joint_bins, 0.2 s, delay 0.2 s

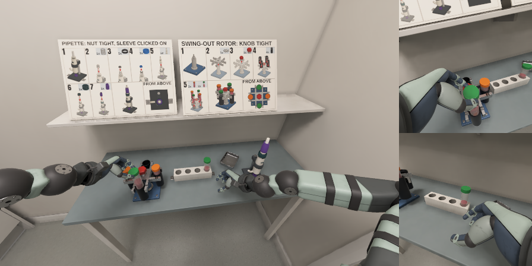R joints 125 71 40 132 21 22 -20, 461 -174 92, 11 64 -76, 98 -18 -1, 27, tips 12 12 105, 13 66 105, 5 36 62, -8 34 55. L joints 134 62 57 122 39 2 -10, 503 159 213, 5 -61 -79, -100 -8 0, 18, tips 13 -18 105, 13 -60 105, 5 -38 52, -8 -36 47. Torso joints 641. Base. Head -12 35. Camera 140 -19 612, 80 -17 -58, -21 -98 0

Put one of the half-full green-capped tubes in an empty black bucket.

128 128 128 128 128 128 128 86 128 128 128 128 128 128 128 128 128 128 128 128 120 129 123 129 119 136 122 10 129 128 128 128 128 128 128 128 128 128 128 128 128 128 128 128 128 128
